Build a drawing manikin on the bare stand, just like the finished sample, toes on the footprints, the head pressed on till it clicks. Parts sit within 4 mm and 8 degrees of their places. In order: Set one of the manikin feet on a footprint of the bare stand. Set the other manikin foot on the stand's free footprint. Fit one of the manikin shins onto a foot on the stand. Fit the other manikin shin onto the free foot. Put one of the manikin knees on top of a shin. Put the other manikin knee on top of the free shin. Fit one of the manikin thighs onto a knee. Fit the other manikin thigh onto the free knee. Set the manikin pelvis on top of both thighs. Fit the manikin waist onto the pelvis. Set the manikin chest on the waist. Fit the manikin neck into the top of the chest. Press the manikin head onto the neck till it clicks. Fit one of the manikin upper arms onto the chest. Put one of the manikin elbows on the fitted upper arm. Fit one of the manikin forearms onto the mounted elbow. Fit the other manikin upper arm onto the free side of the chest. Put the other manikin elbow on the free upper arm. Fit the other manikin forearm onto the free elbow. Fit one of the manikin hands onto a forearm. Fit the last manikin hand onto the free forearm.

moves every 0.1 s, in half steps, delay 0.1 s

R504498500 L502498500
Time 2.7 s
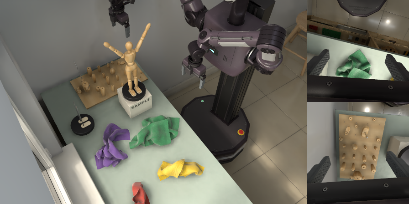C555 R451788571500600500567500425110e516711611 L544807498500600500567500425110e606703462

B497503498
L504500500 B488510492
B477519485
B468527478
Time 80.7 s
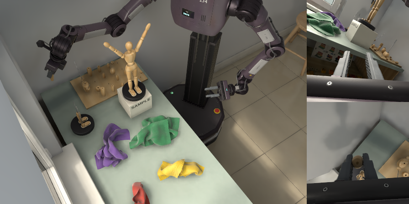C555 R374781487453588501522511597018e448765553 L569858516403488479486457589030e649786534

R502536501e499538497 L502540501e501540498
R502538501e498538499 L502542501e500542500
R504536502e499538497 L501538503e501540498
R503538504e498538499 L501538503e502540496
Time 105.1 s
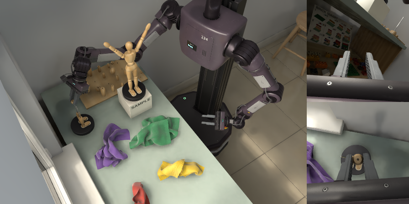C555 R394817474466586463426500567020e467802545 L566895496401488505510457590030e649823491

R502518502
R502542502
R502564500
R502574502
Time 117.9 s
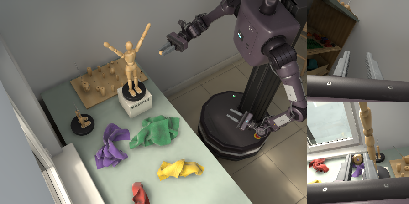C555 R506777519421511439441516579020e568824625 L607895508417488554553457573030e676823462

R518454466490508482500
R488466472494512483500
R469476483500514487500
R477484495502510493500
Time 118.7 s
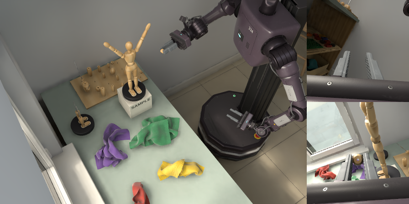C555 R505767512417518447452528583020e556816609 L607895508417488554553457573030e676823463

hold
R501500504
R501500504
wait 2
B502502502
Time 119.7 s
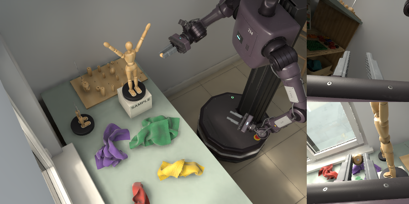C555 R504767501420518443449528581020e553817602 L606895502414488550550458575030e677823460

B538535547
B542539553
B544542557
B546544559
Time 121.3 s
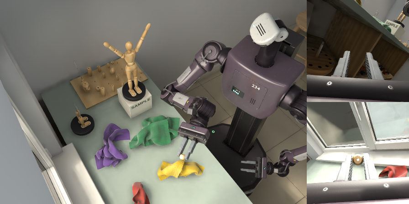C555 R521767375455518413417528549020e518816484 L612895422401488506510458590030e695823416

hold
hold
hold
hold
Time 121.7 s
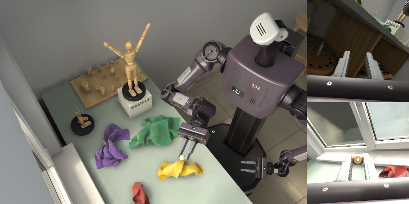C555 R522768374455518413417528549020e518816484 L612895421401488506510457590030e695823416

R477492490502508498500
R450484473507518495500
R424480468511526494500
R405478473511532496500
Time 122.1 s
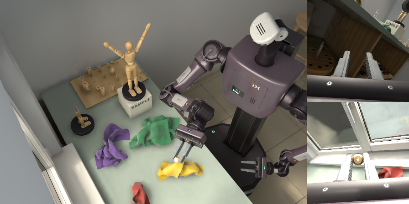C555 R514766370447523418423528557020e516812479 L612895421401488506510457590030e695823416

R395476485511534498500
R391476499511534498500
R390478513509532497500
R390480523509532497500
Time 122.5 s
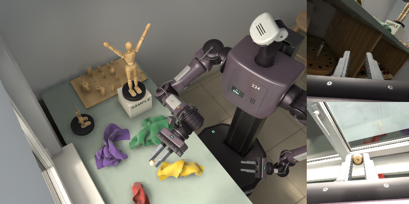C555 R487761367427531439443523579020e510797471 L612895421401488506510457590030e695823416

R393482531509532497500
R395486540509530496500
R398488549507528495500
R401490555507528495500
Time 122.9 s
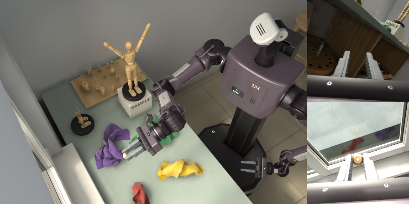C555 R464758375416537460464519591020e506788471 L612895421401488506510457590030e695823416

R404494560505528495500
R407500565505528495500
R412502570505526493500
R415504574504524491500
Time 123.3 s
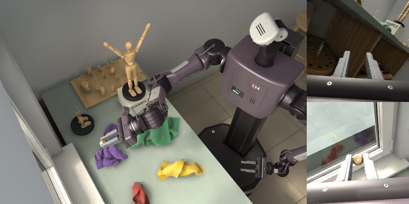C555 R442758388412543480485516598020e502783475 L612895421401488506510457590030e695823416

R419510577504524491500
R423516580504524489500
R428520583504522489500
R430524585502520488500
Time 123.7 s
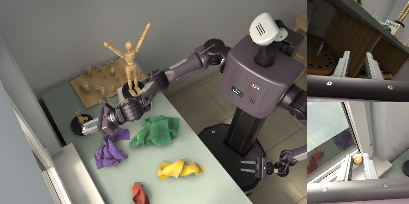C555 R425761406414551497504513599020e500781479 L612895421401488506510457590030e695823416

R436528584501520486500
R440534587501520484500
R444540585503518484500
R448544586501518484500e496502511
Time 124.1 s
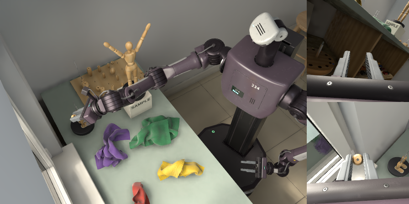C555 R410769424421560510520510597020e498781484 L612895421401488506510457590030e695823416

R454548587499516484500e496506509
R458552586499516482500e498504512
R462556587500516480500
R469562584500514480500
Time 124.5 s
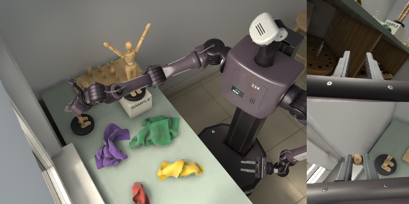C555 R401779441431570518532508594020e497783486 L612895421401488506510457590030e695823416

R473568581500512480500
R478570577498510479500
R485574572496508479500
R490574565497508481500
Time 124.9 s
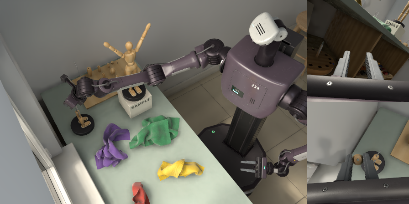C555 R395795459445581522541503591020e497784490 L611895421401488506510457590030e695823416

R495562548499506484500
R501544531498504487500
R504520513
hold
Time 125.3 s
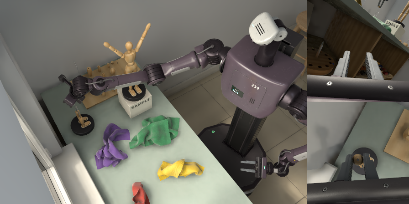C555 R394808468456587523545500589020e497786492 L611895421401488506510457590030e695823416

hold
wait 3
R504496501
hold
R504496501
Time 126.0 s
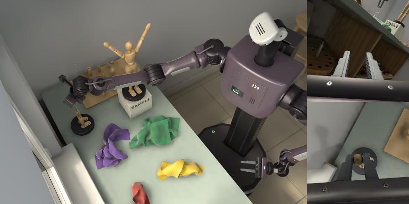C555 R394808468455587523545500589020e497787492 L611895421401488506510457590030e695823416

hold
hold
R516504501
R527514499
R524520500498500498500
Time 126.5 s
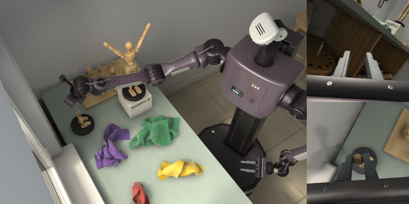C555 R396809468455586523545500589020e498791494 L611895421401488506510457590030e695823416

R518520499
R512518500
R506514499
R502510500
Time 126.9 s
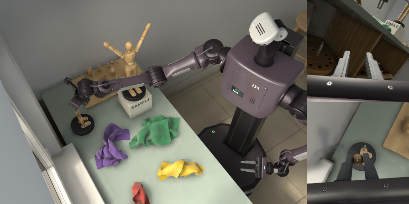C555 R399813468456587522545500589020e499794495 L611895421401488506510457590030e695823416

R502512500
R504512503
R504508503
R502502500
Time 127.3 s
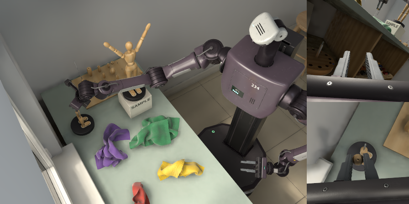C555 R399816468456587522545500589020e500795495 L611895421401488506510457590030e695823416

hold
hold
R504518501
R504540501
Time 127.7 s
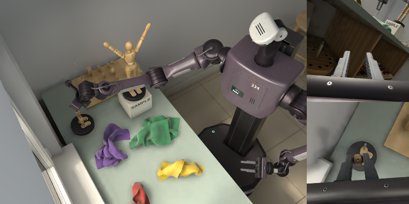C555 R399817468456587522545500589020e500795495 L611895421401488506510457590030e695823416

R502564500
R502576500
R504570501
R504554501
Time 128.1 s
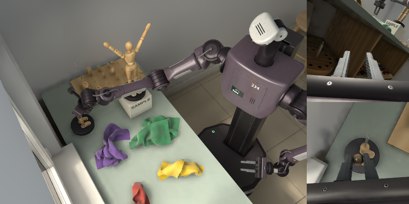C555 R399834468456587522545500589020e503801495 L611895421401488506510457590030e695823416

R502534500e506506489
R502520500
hold
R504500501
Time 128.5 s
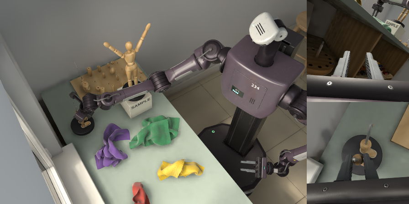C555 R399840467456587522545500589020e504802494 L611895421401488506510457590030e695823416

hold
hold
R502496500500500500510
R502496500500500500509
hold
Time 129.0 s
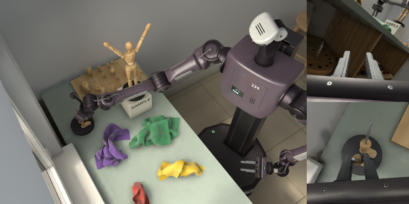C555 R399840467456587522545500589020e504802494 L611895421401488506510457590030e695823416

hold
hold
hold
R504494501
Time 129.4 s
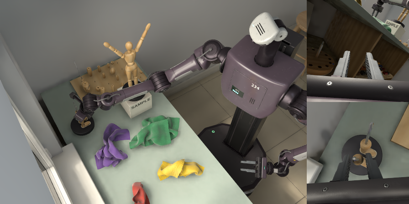C555 R399840467456587522545500589029e504802494 L611895421401488506510457590030e695823416

R504476501
R502454502
R502424502
R504402501
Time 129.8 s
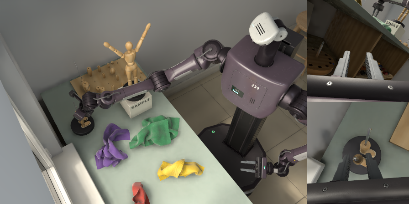C555 R399835468456587522545500589029e503801494 L611895421401488506510457590030e695823416

R502392500
R502392498
R501396486503498505500
R499398473506496509507
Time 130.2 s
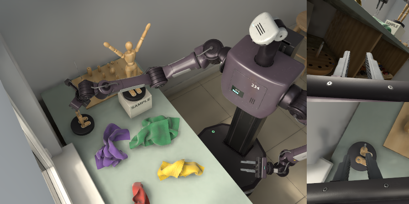C555 R399812467456587522545500589029e499793494 L611895421401488506510457590030e695823416

R499400461508492514500
R498400455509490516500
R500398453511492518500
R502398456513492521500
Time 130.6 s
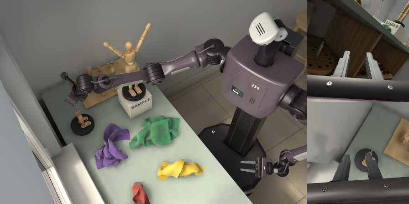C555 R398790459447581525540498592029e496783491 L611895421401488506510457590030e695823416

R503398460512492523500
R503394462510492524500
R506392467510494526500
R507392471510498526500
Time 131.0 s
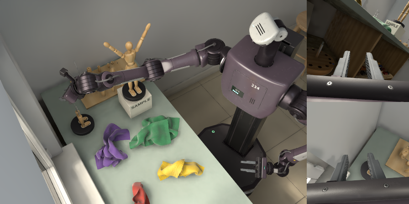C555 R398767450433569528535496594036e495772487 L611895421401488506510457590030e695823416

R511392474509500528500
R514390476507502530500
R520394481502506533500e505458485
R525402484500510535500
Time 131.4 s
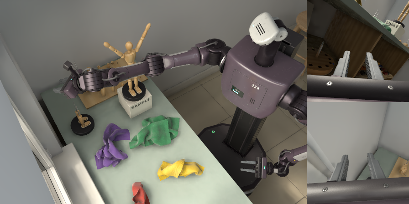C555 R400740443419548533537498593036e496758484 L611895421401488506510457590030e695823416

R525432484499510528500
R521462487496508522500
R514486492
R506496501499500504500
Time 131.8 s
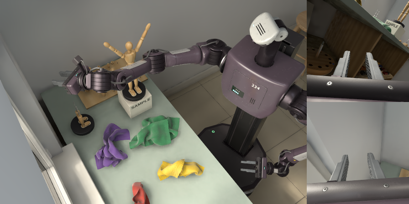C555 R405728439413532538542507590036e497754484 L612895421401488506510457590030e695823416

hold
hold
R502498500
R502492500 L502494500
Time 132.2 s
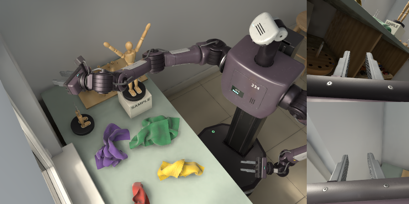C555 R405728440413532537542508591036e496754484 L611895421401488506510457590030e695823416

R502482500e503484494 L502484500e500486498
R504472503e501472496 L502474500e498474502
R504464503e500464498 L502466500e498464502
R502458502e503458494 L500458502e501458496
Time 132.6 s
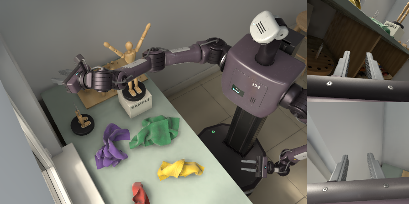C555 R405723439413532537542508591036e496749484 L612890421401488506510457590030e695817416

R502448502e504452491 L500448502e506452489
R504452501e503454492 L502452500e503456492
R504456503e503458494 L502456500e501458496
R504456503e503458494 L500458500e500460498
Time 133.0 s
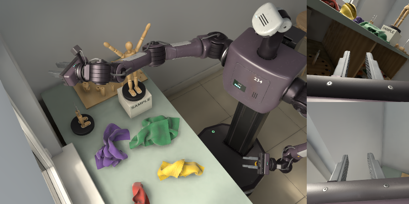C555 R405714439413532537542508591036e497741483 L612881421401489506510457590030e696809415

R502460502e501460496 L500462500e498462500
R502460502e501460496 L502460500e498462500
R504462503e501460496 L502462500e498462502
R504460501e501458496 L502460502e498460502
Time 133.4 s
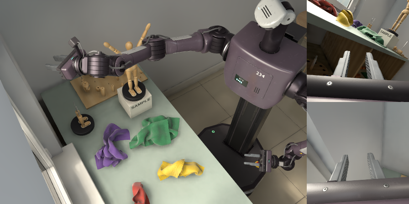C555 R404705439413532537542508591036e497732483 L611872421401488506510457590030e696800414

R502458502e501456496 L502458502e498460500
R501456504e503456496 L500458500e500460498
R504456503e503458494 L500458500e500460498
R504458503e503458494 L502458500e500460498
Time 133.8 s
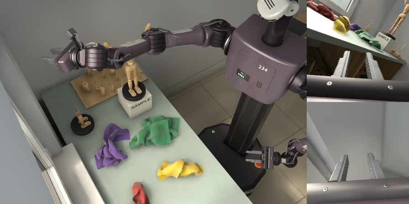C555 R404696439413532538542507591036e497723484 L611863421401488506510457590030e696791415

R504460501e501460496 L502460500e498462500
R502458502e501458496 L502460502e498460500
R502458502e501458496 L502460502e498460500
R504460503e501460496 L502460502e498460500
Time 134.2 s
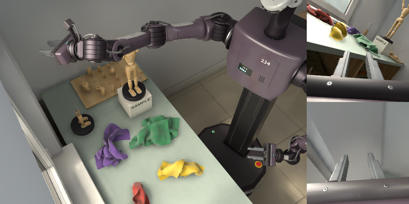C555 R404685439413532537542507591036e497712484 L612853421401488506510457590030e696780415

R504458503e501458494 L500458500e500460500
R504460503e501460496 L500462500e498462502
R504470503e500466500 L502472500e493468507
R502482502e500476498 L502480502e493480507
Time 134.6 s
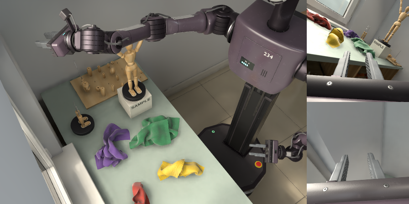C555 R405678439413532537542508591036e497705484 L611845421401488506510457590030e696773415

R502490502 Le496490501
hold
hold
L502498500
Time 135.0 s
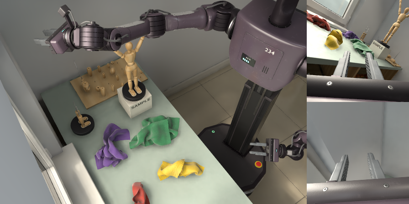C555 R404676439413532537542508591036e496702484 L611843421401488506510457590030e695771416

hold
hold
B499496500
B497488500
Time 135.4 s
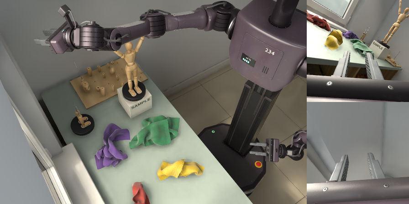C555 R405675439413532537542507591036e496702485 L611843421401488506510457590030e694771417

B494478500
B492469500
B489461500
R496502511 B488454500
